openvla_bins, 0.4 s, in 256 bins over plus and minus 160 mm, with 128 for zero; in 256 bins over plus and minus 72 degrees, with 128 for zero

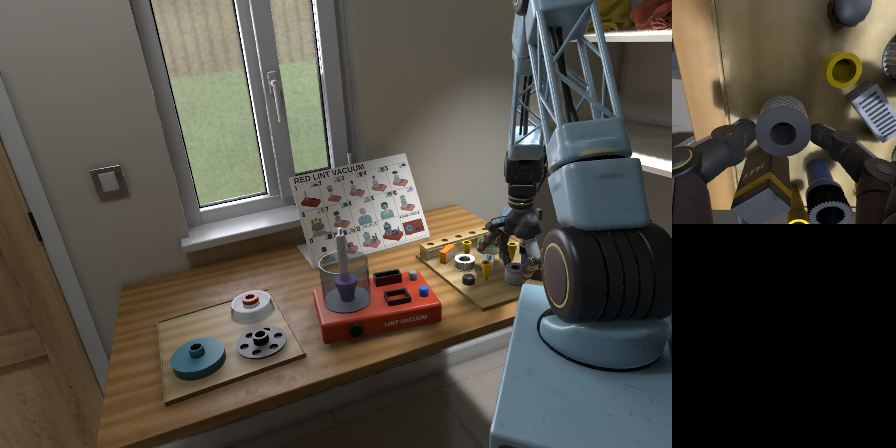R 485 112 1235, 10 91 41, -32 -36 88, 49, tips 0 -38 176, 30 118 163, 0 34 178, -30 117 163. Base. Camera 699, -10 -91 -40

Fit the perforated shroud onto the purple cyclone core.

122 100 115 128 128 128 57 128 129 128 128 121 133 128 128 128 128 120 133 128 128 128
